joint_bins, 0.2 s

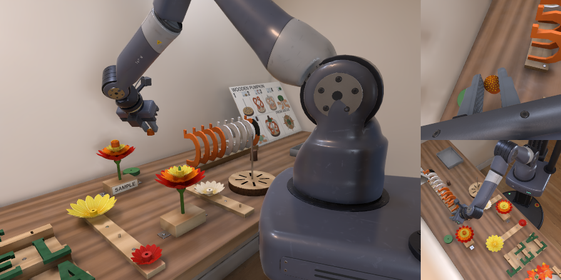R joints 10 54 72 123 -55 107, 606 -248 973, 9 -71 -70, -99 -13 1, 23. Torso joints 553. Base. Camera 94 500 1154, 36 -90 -25, -93 -36 -4

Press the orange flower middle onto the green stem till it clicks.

118 104 166 116 141 140 0 128 128 128 128
